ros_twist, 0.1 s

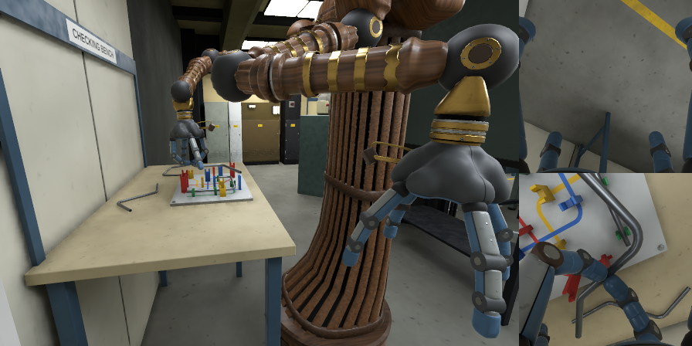R 619 -22 131, -6 4 -100, 95 31 -4, 2, tips 0 -11 161, 140 0 162, 0 11 161, -141 0 162. L 236 721 121, 9 1 -100, -24 -97 -3, 195, tips 0 110 179, 110 0 179, 0 -110 179, -110 0 179. Base. Camera 543 999 344, -19 -95 -24, -98 20 0

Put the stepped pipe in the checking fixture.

right_twist: {linear: {x: -0.018, y: -0.249, z: -0.003}, angular: {x: 0.00, y: 0.08, z: -0.55}}
right_gripper: {position: 0.000}
right_thumb: {thumb_x: 0.000, thumb_y: 0.000, thumb_z: 0.000}
right_index: {index_x: 0.000, index_y: 0.000, index_z: 0.000}
right_middle: {middle_x: 0.000, middle_y: 0.000, middle_z: 0.000}
right_ring: {ring_x: 0.000, ring_y: 0.000, ring_z: 0.000}
left_twist: {linear: {x: 0.000, y: 0.000, z: 0.000}, angular: {x: 0.00, y: 0.00, z: 0.00}}
left_gripper: {position: 0.195}
left_thumb: {thumb_x: 0.000, thumb_y: 0.000, thumb_z: 0.000}
left_index: {index_x: 0.000, index_y: 0.000, index_z: 0.000}
left_middle: {middle_x: 0.000, middle_y: 0.000, middle_z: 0.000}
left_ring: {ring_x: 0.000, ring_y: 0.000, ring_z: 0.000}
cmd_vel: {linear: {x: 0.000, y: 0.000}, angular: {z: 0.00}}
